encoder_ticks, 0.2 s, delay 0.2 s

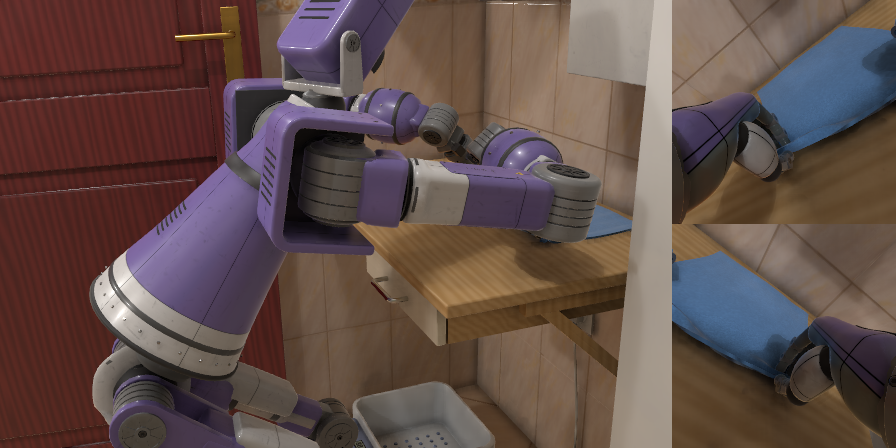R joints 116 12 -86 99 38 -89 84, 570 73 795, 8 0 -100, 100 2 8, 5, tips 17 43 120, 21 61 124, 4 64 124, -12 64 122. L joints 123 69 -94 116 51 -59 60, 566 269 794, 7 0 -100, -100 -2 -7, 4, tips 17 -43 120, 20 -61 124, 4 -63 123, -12 -64 122. Torso joints 257. Base. Camera -138 -1025 1268, 25 91 -33, 96 -28 -5
3363,2186,1072,3171,2480,1035,3001,5,17,43,120,21,61,124,4,64,124,-12,64,122,3448,2833,977,3370,2626,1373,2732,4,17,-43,120,20,-61,124,4,-63,123,-12,-64,122,257,0,0,2048

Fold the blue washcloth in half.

3361,2183,1072,3157,2480,1044,2995,0,17,52,117,20,51,121,4,58,123,-12,60,122,3446,2825,976,3357,2629,1376,2728,0,17,-52,117,20,-51,121,4,-58,123,-12,-59,122,257,0,0,2048
